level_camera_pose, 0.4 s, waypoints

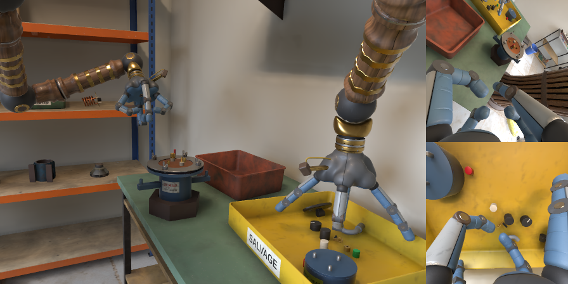R 305 347 713, 0 100 1, 44 0 90, 18, tips 0 -19 163, 140 0 163, 0 19 163, -140 0 162. L -213 182 1137, 35 65 -68, 29 -76 -58, 14, tips 0 0 178, 34 0 132, 0 -34 132, -34 0 132. Base. Camera 401, 1 22 98, 100 -4 0
R576587428500600501544500590018t500500500i500500500m500500500r500500500 L447545534535565432529424442014t500500500i500500500m500500500r500500500 B500500500

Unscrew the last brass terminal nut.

R576576428500600500544500590019i505500495m500501500r494500496 Lt500499500
